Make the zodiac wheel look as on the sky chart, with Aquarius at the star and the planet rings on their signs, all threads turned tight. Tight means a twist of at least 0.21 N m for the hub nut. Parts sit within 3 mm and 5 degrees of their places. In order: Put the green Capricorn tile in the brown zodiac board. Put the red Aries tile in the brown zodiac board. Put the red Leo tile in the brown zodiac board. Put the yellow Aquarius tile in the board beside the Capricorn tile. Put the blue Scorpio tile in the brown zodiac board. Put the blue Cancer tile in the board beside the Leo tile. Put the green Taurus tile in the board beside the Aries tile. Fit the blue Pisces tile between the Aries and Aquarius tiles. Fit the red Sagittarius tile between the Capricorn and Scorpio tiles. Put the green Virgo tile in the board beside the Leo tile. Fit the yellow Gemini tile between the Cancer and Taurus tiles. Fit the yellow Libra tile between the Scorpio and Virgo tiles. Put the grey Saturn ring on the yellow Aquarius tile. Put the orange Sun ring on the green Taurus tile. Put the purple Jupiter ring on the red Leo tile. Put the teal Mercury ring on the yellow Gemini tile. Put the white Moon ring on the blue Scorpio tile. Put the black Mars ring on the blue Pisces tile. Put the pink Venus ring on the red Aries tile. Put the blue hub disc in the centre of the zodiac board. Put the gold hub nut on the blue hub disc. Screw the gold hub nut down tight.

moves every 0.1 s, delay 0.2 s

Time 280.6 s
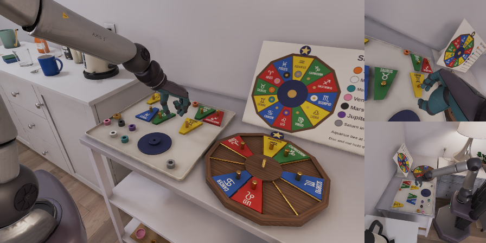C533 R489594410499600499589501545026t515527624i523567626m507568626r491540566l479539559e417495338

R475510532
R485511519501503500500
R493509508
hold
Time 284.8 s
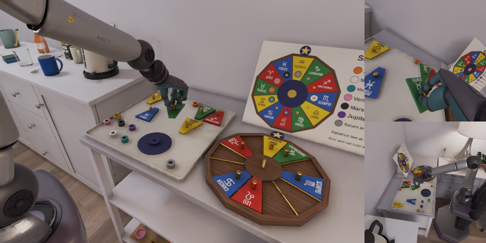C533 R490590413499600504571498570003t515535624i524550625m507556625r490541561l478540555e423494333

R531498469503477499500
R534498466503474500500
R542498459504469500500
R551498451505463501500
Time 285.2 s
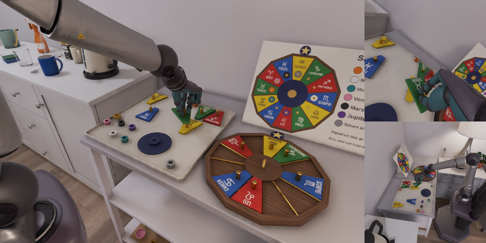C533 R500590404499600505552496585003t515535624i523550626m507556625r490541561l478540555e431494326

R556498445505459501500
R558500443505457502500t500507498
R558504442505457502500i500502500r500501499l501500499
R554511445504460503500i500502500
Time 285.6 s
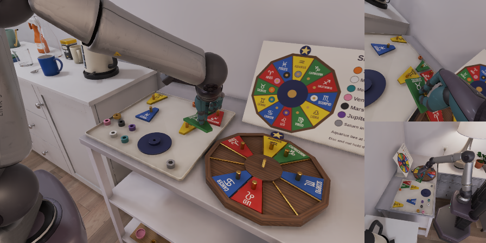C533 R515590389495600508515493599003t515535624i523550626m507556625r490541561l478540555e446498321

R544521454502467503500
R531528467501476502500
R517527481
R507521491t501505499i501502500r500500499
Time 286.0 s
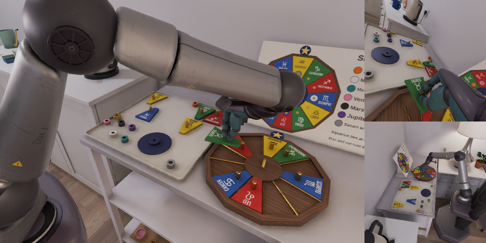C533 R531593373489599509473489596003t514535624i523550626m507556625r490542560l479540554e469511316

R501512496500498500500
Rr500499500
Rr500500501
R499500500i500503500l500500501
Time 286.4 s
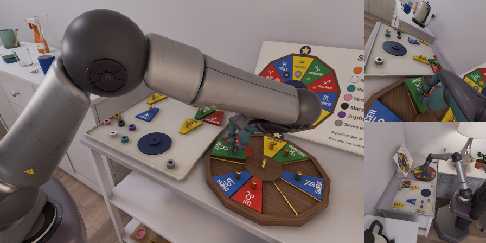C533 R534600370488599508466488593003t515535624i523550626m507556625r490541559l479540554e477518316

hold
hold
hold
hold
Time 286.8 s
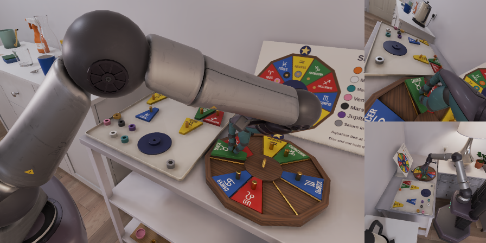C533 R534600370488599508466488593003t515535624i523550626m507556625r490541560l478540555e477518316

R499499501
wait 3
R498500500501504501500
R498500500502507501500
R498500499503511501500
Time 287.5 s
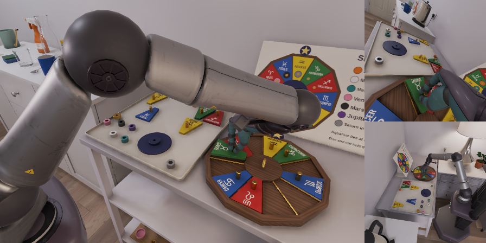C533 R534600370488599508466488593003t515535624i523550626m507556625r490542560l478540555e477518316

R498501500504511501500
R499502499503509501500
R499504500
R499506499501502500500
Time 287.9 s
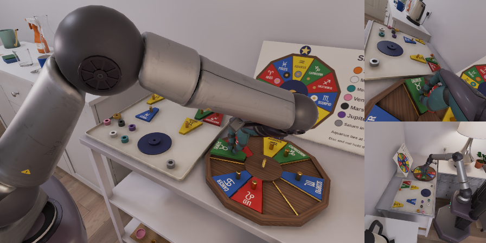C533 R534601370487599512475485596003t515535624i523550626m507556625r490542560l478540555e475517314

R499507500
R500506499500500499500
R501504499499500498500
R500503499497500496500
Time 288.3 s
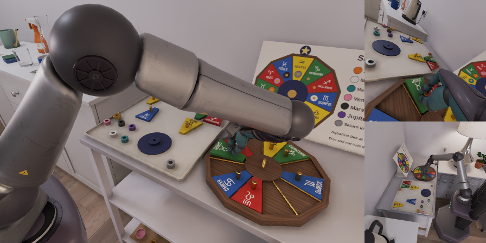C533 R534603370487598514479484596003t515535624i523550626m507556625r490542560l478540555e475517313

R499502500496500494500
R497502501496500493500
R496502501496500494500
hold
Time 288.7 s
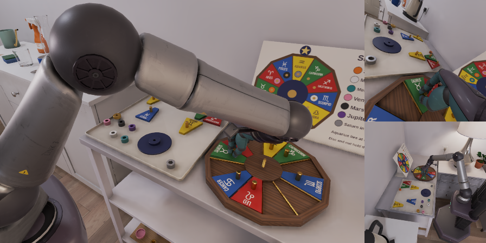C533 R534604370491599512478486597003t515535624i523550626m507556625r490542560l478540555e475516314

hold
R499500500500500499500
hold
hold
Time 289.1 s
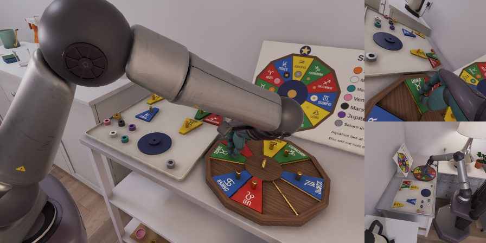C533 R534605370496600508478491597003t515535624i523550626m507556625r490542560l478540555e473514315

Rt501506498i501502500
Rt500503499i500501500m500498499
R499501500t500499500i500501500m500499500
R499500500t500498500i500503501m500502500
R499498500t500496500i501508502m500505500
R499493500t500490500i500517501m500511500r500500501l500500501
R499488500i500518500m500510500r500500502l500499502
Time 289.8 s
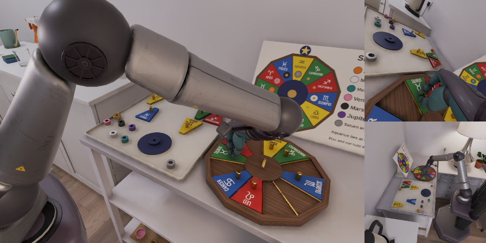C533 R534605370496600509478491597007t515533624i523551626m507559625r490542560l478540555e473514315

R498483501t500496500m500506500l501498503e493494505
R496479504i501505499m500501500r500500502l501499503
R487478512499499500500r500500502
R476479523r500500502
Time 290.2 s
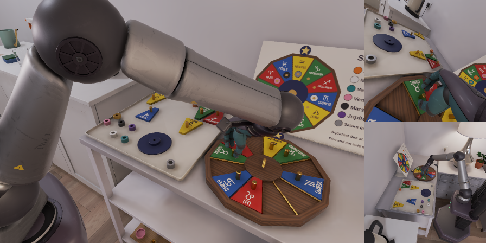C533 R534601370496600509478491597028t514525624i523568626m507568625r490541562l479539557e471513315

R463483536499498499500l500500501
R452487547498497499500r500499501
R445492553498497499500r500499501
R442495556498496499500
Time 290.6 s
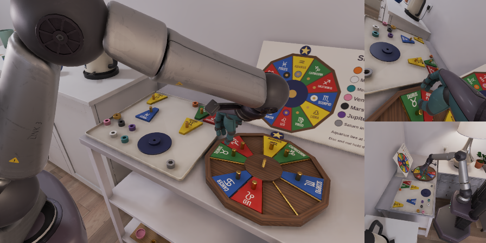C533 R524595380497600507476492597026t515526624i524567626m507567625r490541565l479539559e464507319

R441498557498497499500r500500501
R441499557498497499500r500500501
R440499558498497499500
R441499558499496499500
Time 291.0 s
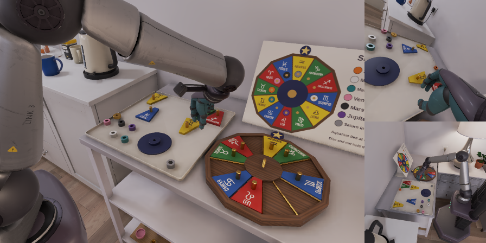C533 R506594399497600504472495596026t515526624i524567626m507567625r490541566l479539559e456503325

R441499558499496499500
R441499557499496499500
R440499557499497499500
R440500557499497499500
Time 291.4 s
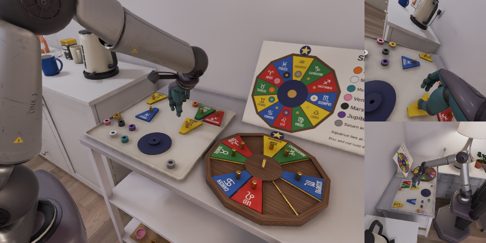C533 R488594418498600502468497595026t515526624i524567626m507567625r490540566l479539559e451502331

R445503553499497499500
R452506546499497499500
R464509535499498499500
R476510522
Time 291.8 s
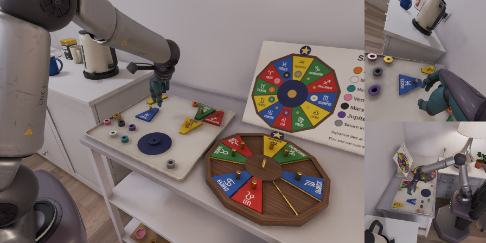C533 R472595433499600500465499594026t515526624i524567626m507567625r490540566l479539559e449502338

R487510511
hold
hold
hold
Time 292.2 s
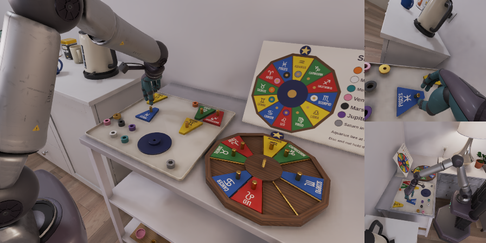C533 R464598441500600500464500593026t515526624i524567626m507567625r490540566l479539559e448504345

R500500499
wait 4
R501499498
hold
hold
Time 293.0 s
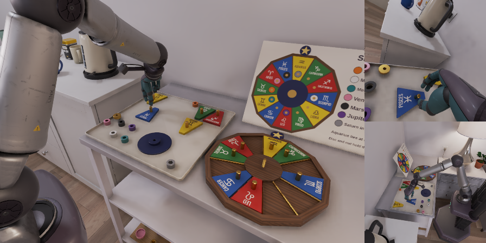C533 R464598441500600500464500593026t515526624i524567626m507567625r490540566l479539559e448505345

hold
R500507498t500505500i500494500m500495500
R501515498
R501521498t500505500i500493500m500494500
R500522499t500504500i500493500m500494500
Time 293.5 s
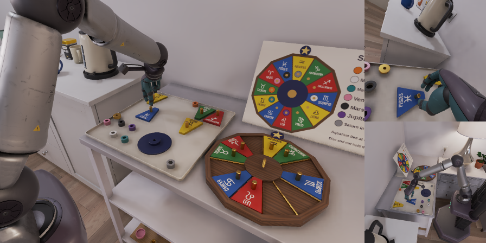C533 R464599441500600500464500593024t515527624i524566626m507566626r490540566l479539559e449505345

R500518499t500504500i500493500m500494500
R500513499t500504500i500493500m500494500
R500507499t500505500i500493499m500494500
Rt500505500i500497499m500494500
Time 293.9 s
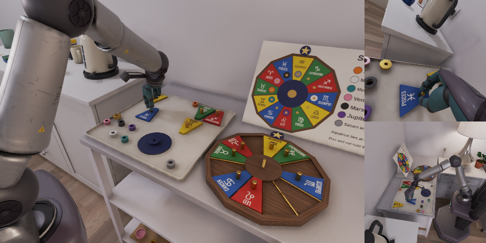C533 R464606441500600500464500593010t515533624i524557626m507558626r490540566l479539559e451507347

Rt501504499i499497499m499498499r500500499
Rt501507498i498497499m499498498r500500497l500501498
Rt501506498l501500497
Rt501505498r500500497l501500497
